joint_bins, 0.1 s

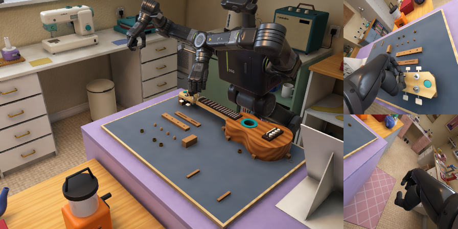R joints 122 81 -73 114 -91 92 -148, 424 -386 179, 0 0 -100, 100 0 0, 10, tips 18 29 107, 18 65 107, 6 44 74, -10 40 66, -22 39 59. L joints 137 14 -104 114 90 -94 125, 426 29 92, 0 0 -100, -86 -50 0, 4, tips 18 -33 106, 18 -61 108, 6 -45 66, -10 -42 58, -21 -41 53. Torso joints 166. Base. Camera 1245 870 686, -55 -66 -51, -77 64 -1

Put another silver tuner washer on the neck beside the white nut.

128 128 128 128 128 128 128 28 128 128 128 128 128 128 128 128 128 128 128 128 128 128 128 127 128 127 128 127 128 129 0 128 128 128 128 128 128 128 128 128 128 128 128 128 128 128 128 128 128 128
